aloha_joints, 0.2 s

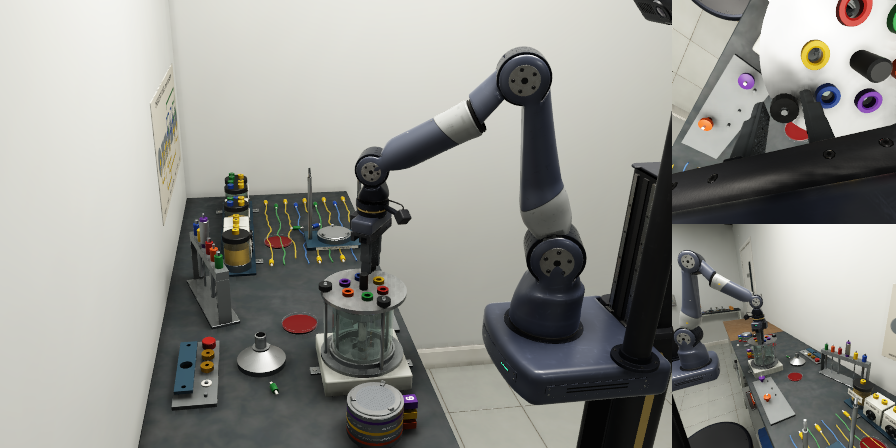R joints 19 21 99 0 60 17, 416 -123 1069, 0 0 -100, 58 81 0, 35. Torso joints 582. Base. Camera 673 1135 1713, -13 -91 -39, -99 14 0
[0.332, 0.363, 1.736, -0.002, 1.040, 0.293, 0.32, 0.582, 0.000, 0.000, 0.000]

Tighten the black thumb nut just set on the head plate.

[0.334, 0.363, 1.737, -0.001, 1.038, -0.234, 0.32, 0.582, 0.000, 0.000, 0.000]
